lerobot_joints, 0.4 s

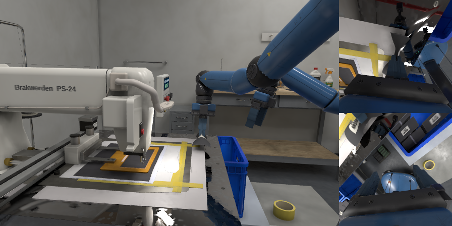R joints -24 8 112 4 -107 -168, 470 -22 903, 18 16 -97, 25 -96 -11, 94. L joints -14 43 46 -7 -99 149, 625 105 846, -14 16 -98, -71 -70 -2, 2. Torso joints 681. Camera -44 810 1118, 77 -61 -19, -62 -78 2
{"right_j1.pos": -24.3, "right_j2.pos": 8.4, "right_j3.pos": 111.9, "right_j4.pos": 4.3, "right_j5.pos": -106.9, "right_j6.pos": -167.6, "right_grip.pos": 100, "left_j1.pos": -14.4, "left_j2.pos": 43.3, "left_j3.pos": 45.9, "left_j4.pos": -7.2, "left_j5.pos": -99.0, "left_j6.pos": 148.6, "left_grip.pos": 3, "t1.pos": 681.4}

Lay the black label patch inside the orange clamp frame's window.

{"right_j1.pos": -24.3, "right_j2.pos": 8.4, "right_j3.pos": 111.8, "right_j4.pos": 4.3, "right_j5.pos": -106.7, "right_j6.pos": -167.7, "right_grip.pos": 100, "left_j1.pos": -9.0, "left_j2.pos": 42.7, "left_j3.pos": 51.4, "left_j4.pos": -13.1, "left_j5.pos": -101.2, "left_j6.pos": 142.5, "left_grip.pos": 0, "t1.pos": 681.8}
